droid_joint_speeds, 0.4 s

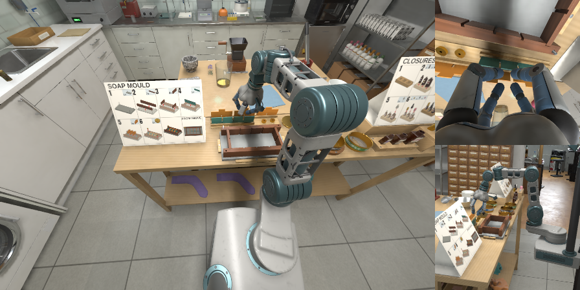R joints 6 -23 2 101 -8 61 -45, 600 130 131, 23 14 -96, 32 92 21, 27, tips 0 -24 157, 22 0 156, 0 22 156, -23 0 156. Torso joints 522. Base. Camera 13 174 605, 59 9 -80, 15 -99 0

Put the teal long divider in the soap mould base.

[-0.16, 0.07, 0.24, -0.16, -0.04, -0.05, 0.65, 0.80, 0.000, -0.008, 0.006, 0.018, 0.000, 0.008, 0.000, 0.022, 0.007, -0.018, 0.000, 0.008, 0.000, 0.000, 0.000, 0.000]
